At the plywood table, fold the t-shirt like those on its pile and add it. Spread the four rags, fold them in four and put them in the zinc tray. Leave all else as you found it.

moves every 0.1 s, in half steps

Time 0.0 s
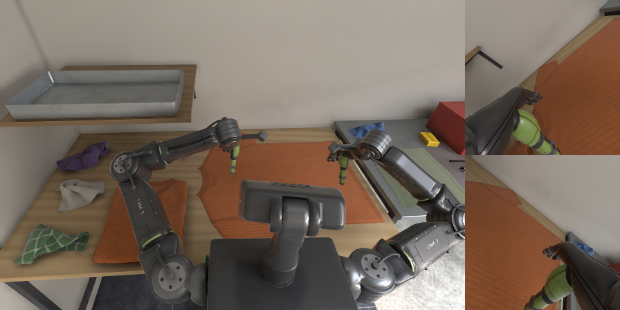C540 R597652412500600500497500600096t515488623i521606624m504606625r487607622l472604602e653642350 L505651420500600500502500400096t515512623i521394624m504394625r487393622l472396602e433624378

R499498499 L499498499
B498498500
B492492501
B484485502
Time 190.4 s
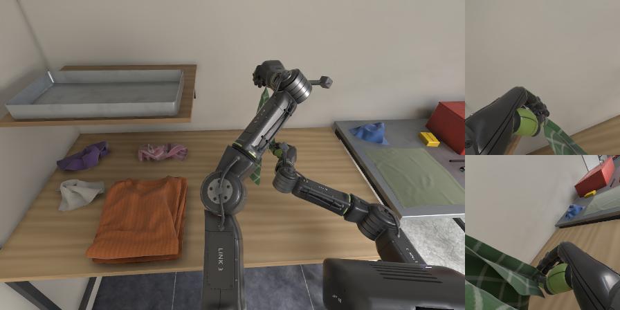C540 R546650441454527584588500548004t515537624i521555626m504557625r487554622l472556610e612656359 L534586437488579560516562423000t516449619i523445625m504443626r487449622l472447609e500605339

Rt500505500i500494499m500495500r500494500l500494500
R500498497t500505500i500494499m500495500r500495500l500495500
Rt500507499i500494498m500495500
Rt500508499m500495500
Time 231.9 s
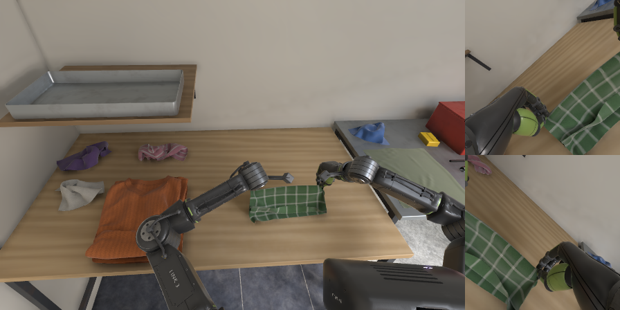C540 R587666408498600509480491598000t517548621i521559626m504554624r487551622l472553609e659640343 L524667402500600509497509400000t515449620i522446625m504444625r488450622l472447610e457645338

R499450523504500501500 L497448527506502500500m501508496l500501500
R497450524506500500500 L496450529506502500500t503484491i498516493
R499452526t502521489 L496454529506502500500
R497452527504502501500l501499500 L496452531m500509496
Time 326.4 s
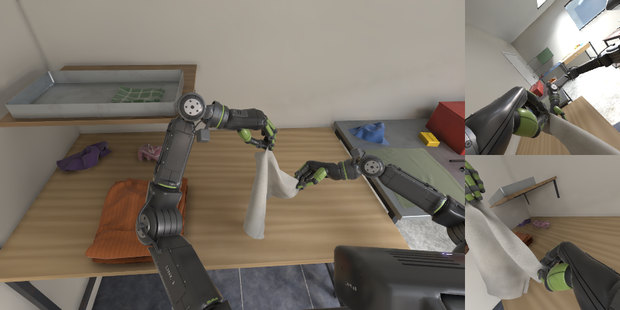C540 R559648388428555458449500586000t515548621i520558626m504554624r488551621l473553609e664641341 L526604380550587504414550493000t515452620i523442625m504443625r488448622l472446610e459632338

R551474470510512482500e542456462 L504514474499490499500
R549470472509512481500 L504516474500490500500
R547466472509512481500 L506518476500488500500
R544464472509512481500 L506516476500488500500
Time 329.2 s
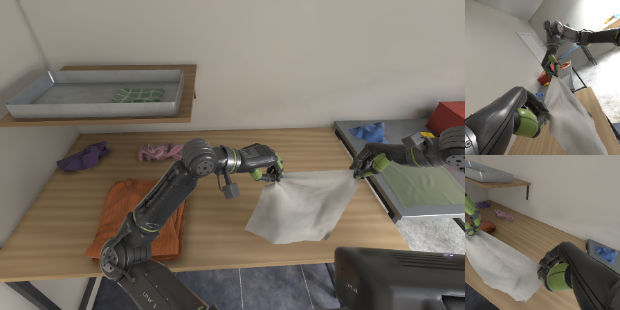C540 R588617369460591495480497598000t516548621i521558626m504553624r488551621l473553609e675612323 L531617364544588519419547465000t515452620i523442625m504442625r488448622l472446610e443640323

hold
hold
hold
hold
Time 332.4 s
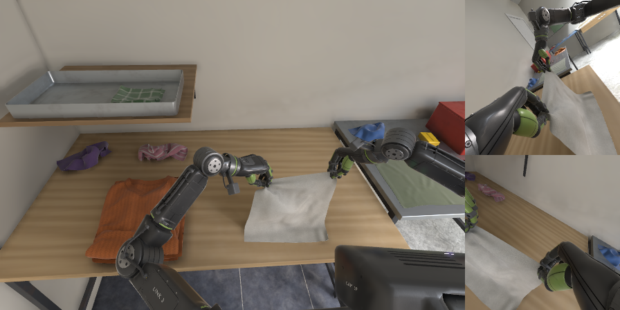C540 R586642394476596489479507598000t516549621i519558626m504553624r488551621l473553609e665617336 L529646386534593513414536463000t515452620i523442625m504442626r488448622l472446610e448651327

R497540546500498494500 L497538543499498507500
R497542546500500494500 L497538543498498506500
R496542544500500494500 L497540543498500506500
R496542544500498494500 L497540543499500507500
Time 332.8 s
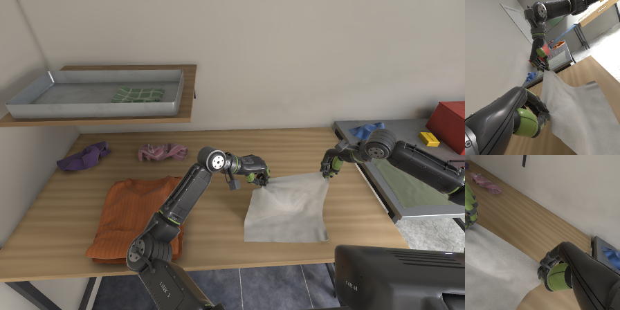C540 R585652404480597487478508597000t516549621i519558626m504553624r488551621l473553609e660620341 L529655396530595512413532462000t515452620i523442625m504442626r488448622l472446610e453653331

R498544544498498493500 L497540540
R498544544498498493500 L497540540498498506500
R497544543500500494500 L497540540498498506500
R498544544500500494500 L497540540499500507500
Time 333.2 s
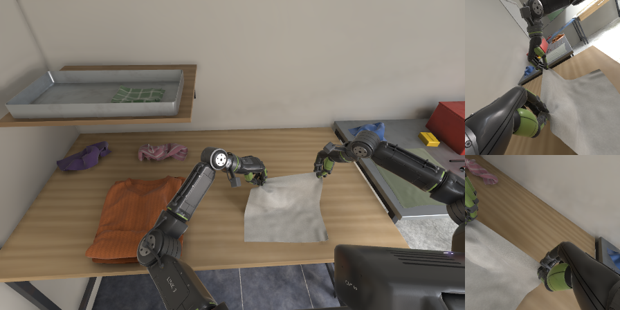C540 R584661414485598485478511597000t516549621i519558626m504553624r488551621l473553609e654624347 L528664405526596510412528461000t515452620i523442625m504442626r488448622l472446610e458655334

R500544543498498493500 L497542540499500507500
R498544541497498495500 L497540540499500507500
R497544543497498495500 L497540537498498506500
R498546541498500493500e456518522 L497540537498498506500
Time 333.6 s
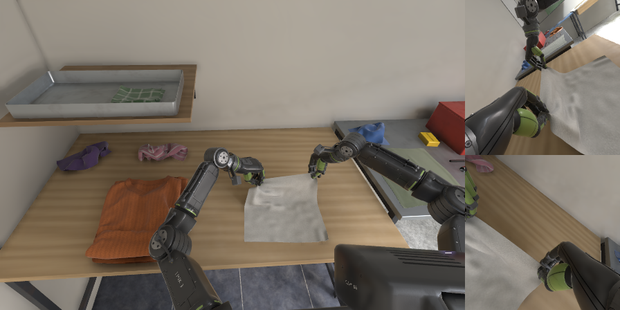C540 R584672423490598482476515596000t516549621i519558626m504553624r488551621l473553609e646628351 L528674414522597509411523461000t515452620i523442625m504442626r488448622l472446610e464656338

R498546541500500492500e452514521 L497542537499500507500
R498546541498498493500 L497542537498500509500e538494523
R498546541497498492500 L497542537498498509500e540490522
R498544538498500490500 L497538537499498507500
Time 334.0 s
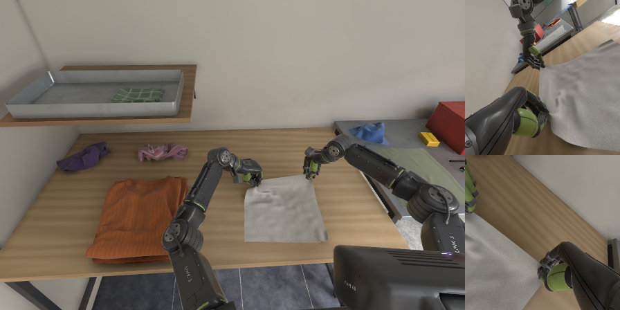C540 R583682432495598480476519595000t516549621i519558626m504553624r488551621l473553609e635632356 L527683422517598506410518461000t515452620i523442625m504442626r488448622l472446610e472655343

R499538531500500492500 L496536529499500507500
R500528521500500494500 L497526519
R502512510500500497500 L498510509500498503500
L499500501500498503500
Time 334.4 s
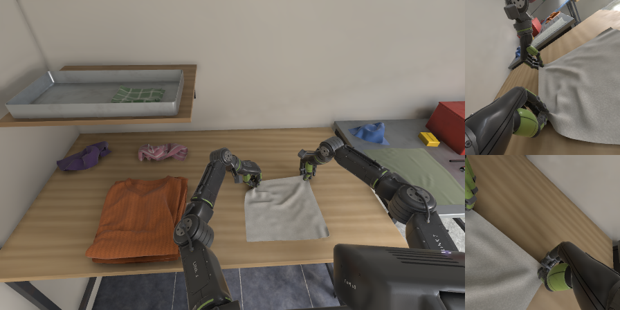C540 R582689437500598478477521595000t516549621i519558626m504553624r488551621l473553609e627636358 L527690427514599505409515461000t515452620i523442625m504442626r488448622l472446610e478655345

hold
hold
R504498501t503519490 L496496499t503485493i497516494m501508496
R502498504t502512495i501486495m500498499r500502500l500502500 Lt502488495i498514495m501507497
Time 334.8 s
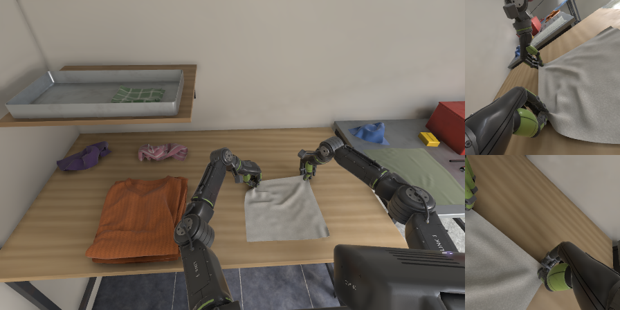C540 R583689437500598478477521595000t516549621i520558626m504553624r488551621l473553609e627636358 L527690427513599505409514461000t514452620i521441626m504441626r488448622l472446610e478655346

R502496507t500497501i501495498m500502501r500506500l500506500 L491494498500500503500t502494498i498511497m500505498r500498500l500498500
R502494507t499485503i501502499m500507501r500510500l500507500 L490494496t501507502i499502499m500500499r500493500l499493500
R502494507503500500500t498481503i500504499m500510501l500510500 L490494496500498503500t501516503i499497499m500497499r500493499l500493500
R502494504t498483502m500508501r500506500l500507500 L491494495497498503500t501516503i500496499r500493500l501494499
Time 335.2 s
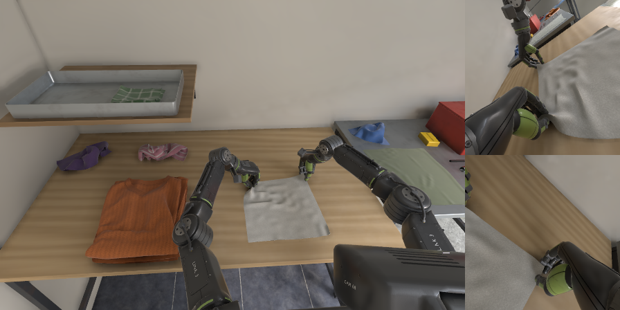C540 R583688439500598479477520595013t515534624i521561625m504561625r488561621l473563609e624636358 L525690426511599505409512460007t515462623i521441625m504440625r488441621l472440609e478654345

R499494501t500489501i500506500m500507501r500507500l500508500 L496492496t500515502i500491500m500493500r500491500l500491500
R499492501503500500500i500506500m500505500r500507500l500506500 L496492496499500501500t500508501l500492500
R499488499504500501500t500496500i500506500m500506500r500507500l500506500 L496492496500498503500t500507500i500494500m500493500r500493500l500492500
R501486496506500500500t500496500i500505500m500505500r500505500l500505500 L494488495500494503500t500505500i500495500m500495500r500495500l500494500
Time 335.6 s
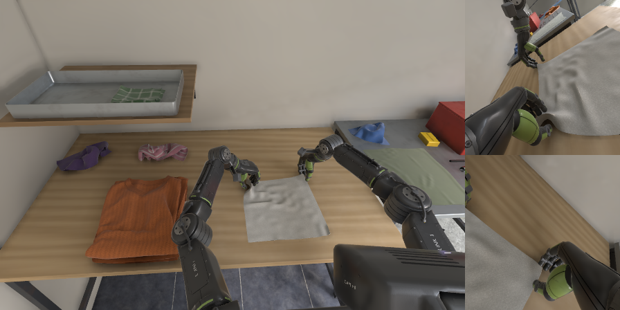C540 R582687440500598481477518596028t515525624i521568625m504569625r488569621l472570609e624636358 L524688426509600504409510459027t515474624i521432625m504432625r487432622l473430609e477653345

R501480496506500500500t500495500i500505500m500505500r500505500l500506500 L494480495500488503500t500506500i500494500m500494500r500494500l500494500
R502474494507500501500t500495500i500505500m500505500r500505500l500505500 L494474495499484501500t500505500i500495500m500495500r500495500l500495500
R502468486508500500500t500495500i500505500m500505500r500505500l500505500 L494470489499476501500t500505500i500495500m500495500r500495500l500495500
R504464477508502500500t500495500i500505500m500505500r500505500l500505500 L492466482500470500500t500505500i500495500m500495500r500495500l500495500
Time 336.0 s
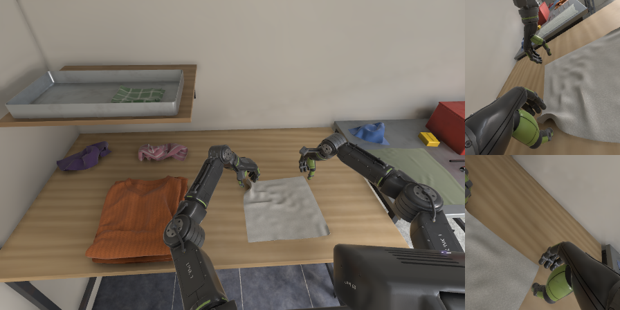C540 R583682439500599487477513596041t515519624i521575625m504575625r488575621l472577609e630633357 L522683425507600504416508446040t515481624i521425625m504426625r487425622l473423609e472653343

R502464467507502501500m500503500r500503500 L493464475500466500500
R503464460507502501500t500497500i500503500m500503500r500503500l500503500 L496466472500464500500t500503500i500497500m500497500r500497500l500497500
R503468454507502501500e544476483 L497468470500464500500t500502500e461482481
R503470454507502501500t500498500i500502500m500502500r500502500l500502500e540476482 L497470470500464500500t500502500i500498500m500498500r500498500l500498500e468484482
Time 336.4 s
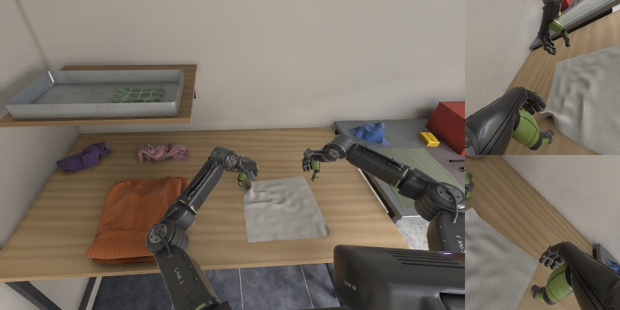C540 R583675430499600493479507597048t515516624i521578625m504579625r488579621l472581609e640628354 L520676419505600506434508426047t515484624i521422625m504422625r487421622l472419609e462651338

R502474456506502500500e536482484 L498472469499464501500e474484487
R502478456504502501500t500498500e534488482 L501478469497462500500t500502500
R503484454504502501500e532486483 L498482469497462500500r500499500
R503488454506502500500i500501500m500501500r500501500l500501500e532490483 L500486467497464500500i500499500m500499500l500499500
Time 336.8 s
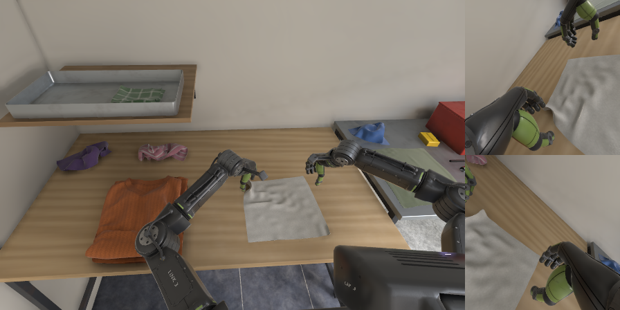C540 R584671421499600497480502598050t515514624i521579625m504579625r488580621l472582609e648624350 L520673413503600506457507410050t515486624i521421625m504421625r487420622l472418609e457648335

R502492453507502501500e532496483 L501486466500464500500
R502494453507502501500e527496484 L502488464500464500500
R503496452506502500500 L503492463497464500500
R502494453506502500500 L502490464497464500500
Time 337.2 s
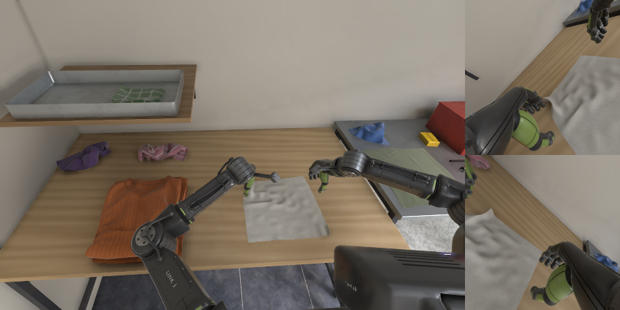C540 R584670411499600503482497598051t515514624i522580625m504580625r488580621l472583609e655623346 L520671405501600506483506402051t515486624i521420625m504420625r487420622l472417609e455646334

R501496460506502500500 L501494469497470500500
R501496469 L501496477500478500500
R500498482501502499500 L501498487
R500498494
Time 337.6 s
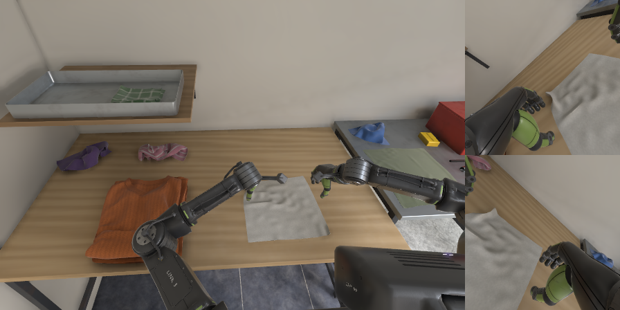C540 R585670406500600505484495599051t515514624i522580625m504580625r488580621l472583609e658623344 L520670401501600506496506400051t515486624i521420625m504420625r487420622l472417609e456646335

R499498499500500500500 L499498499
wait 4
L501498499
hold
hold
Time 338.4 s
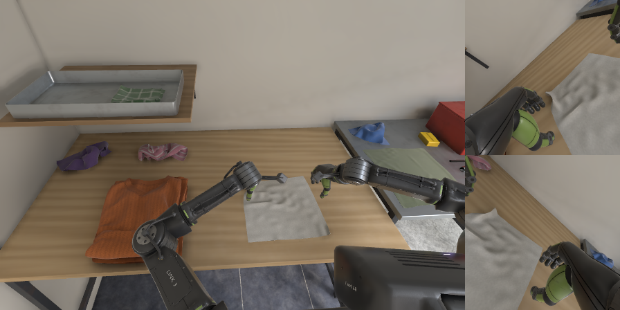C540 R584670406499600505484495598051t515514624i522580625m504580625r488580621l472583609e658623344 L520670401500600506495506400051t515486624i521420625m504420625r487420622l472417609e456646335

hold
R499508501 L503510497497496500500
R497522503497500500500m500499500l500499500 L504524498497494500500
R496538507496502499500 L508538500497492500500
R494546510i499499500r500499500e488514511 L511548499497490500500t500498500l500501500
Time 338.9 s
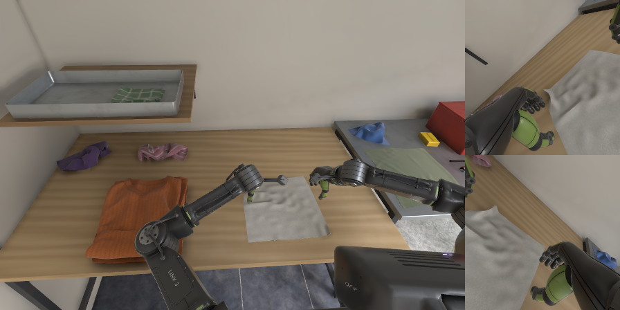C540 R584675408500600504484496599051t515514624i522580625m504580625r488580621l472582609e656625345 L521675401500600504499504400051t515486624i521420625m504420625r487420622l472417609e457648335

R492552509497502500500 L511552499497488500500t501500500i500501500m500501500
R495548506497502500500 L508552500497490500500
R497540503 L504542498
R499532501 L503532497
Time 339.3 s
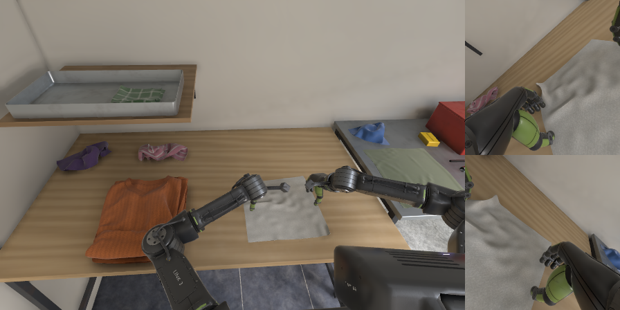C540 R583685410500600502485498599050t515514624i521579625m504579625r488580621l472582609e654629347 L523686402500600502506502400050t515486624i521421625m504421625r487420622l473418609e459653336

R500526497 L500524497500500500500
R500520497 L500522497
R500516497 L500516497
R500512497 L500512497
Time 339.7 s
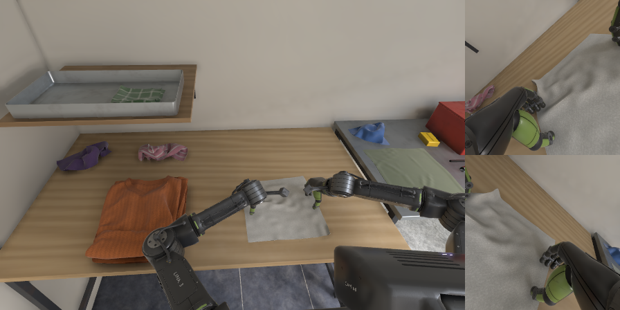C540 R583691410500600502485498599050t515514624i521579625m504579625r488580621l472582609e654632348 L523691401500600502506502400050t515486624i521421625m504421625r487420622l472418609e459656335

hold
Rt501500500 L499504499
R500504500 Lt499500500
hold
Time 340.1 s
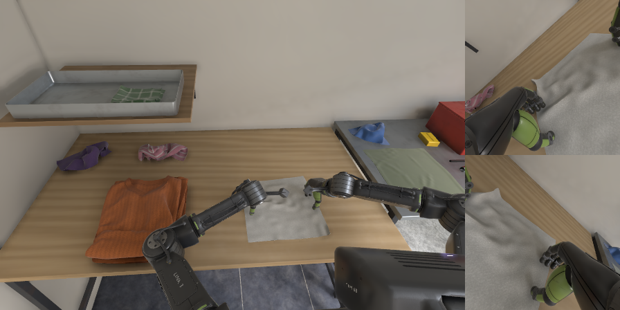C540 R583691410500600502485498599050t514514624i521579625m504579625r488580621l472582609e654632348 L523691401500600502506502400050t515486624i521421625m504421625r487420622l472418609e459656335

Rt501501500r500496500l500496500 Lr500504500l500503500
Rt501507500i500497500m500499500r500494500l500494500 Lt500494500i500503500m500501500r500506500l500506500
Rt501514499i500493500m500497500 Lt501486499i500507500m500503500
Rt502524496i500489499m500494499 Lt502476496i500512499m500506499r500503500
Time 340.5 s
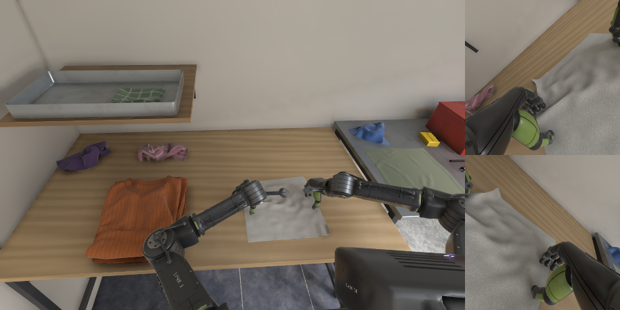C540 R583691410500600502485498599044t515518624i521576625m504578625r488574621l472576609e654632348 L523691401500600501506501400044t515482624i521424625m504422625r487425622l472423609e460656335

Rt503529492i500485497m500490498r500497500l500497500 Lt502471492i500515497m500509498r500503500l500503500
Rt502519494i500488497m500490498r500494500l500494500 Lt501480494i500512497m500510498r500506500l500505500
Rt500505499i500494499m500493500r500493500l500493500 Lt500495499i500506499m500507500r500507500l500507500
R501498496t499495503i500500501r500493500l500493500 Lt498521507i500491503m500498503r500501500l500500499
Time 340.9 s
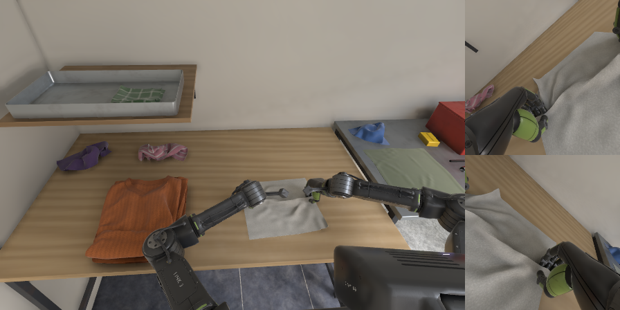C540 R583691410500600502485498599006t517544618i521562623m504567623r488569621l472571609e654632348 L523692402500600502506502400005t517456618i521438623m504433623r487431622l472429609e459656335

Rt499492504r500495500l500495500 Lt498518507i500491503r500501500l500501500
Rt499493503i500501501m500499501r500496500l500496500 Lt499514504m500498502r500499500l500499500
Rt499494502i500501501r500497500l501497500 L501502499500500500500t500503501m500499501r500503500l500503500
Rt499496502 Lt500497500i500503500m500501500r500505500l500505500
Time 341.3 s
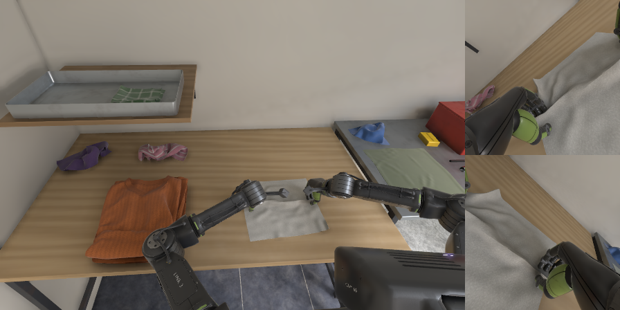C540 R583691410500600502485498599014t516535622i521563624m504565624r488563621l472565609e654632348 L523691402500600502506502400026t515471624i521430625m504431625r487432622l472429609e459656335

Rt500498501m500499501r500498500l500498500 L500504497t501492498i500506499m500502499
R500500497503500500500t500503500i500498500m500498500 Lt502486496i500509498m500504499l500503500
Rt500505499i500496500m500497500r500498500l500498500 L499502499501500501500t502482494i500510497m500506498r500502500l500502500
Rt501511497i500494499m500496499 Lt502481493i499510497m500506498
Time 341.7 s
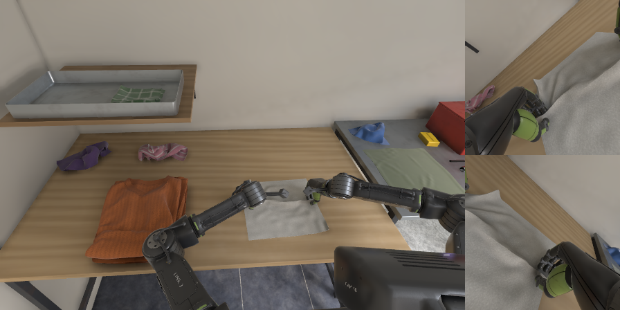C540 R583691410500600503485497599011t516537622i520561624m504564624r488561621l472563609e654632348 L523692402500600503506503400006t516457620i521439623m504435624r487436622l472434609e459656335

Rt501512496i500493498m500495499r500498500l500498500 L500500497501500499500t501490496i499506498m500504499r500502500l500502500
Rt501512496i500493498m500495499r500498500l500498500 Lt502486493i499509497m500505499r500502500l500502500
Rt501512495i500492497m500495499r500498500l500498500 L501498499503500500500i500510497r500502500l500502500
R500500497501500501500t501513494i500491497m500495499r500498500l500498500 Lt502486493m501505499r500502500l500502500
